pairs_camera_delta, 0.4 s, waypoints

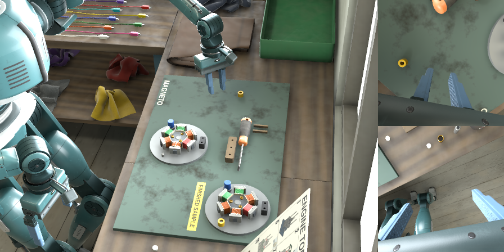R -306 213 1421, 5 74 67, -38 63 -67, 110. L 86 -118 1940, 12 82 56, -90 33 -29, 30. Base. Camera 1301, -5 -74 -67

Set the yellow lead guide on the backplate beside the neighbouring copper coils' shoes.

R: position x=+0 y=+0 z=+0 | L: position x=+77 y=-14 z=+47 rotation rx=+7.9 ry=-4.9 rz=+0.3 | base forward=+0 left=+0 turn_left=+0.0
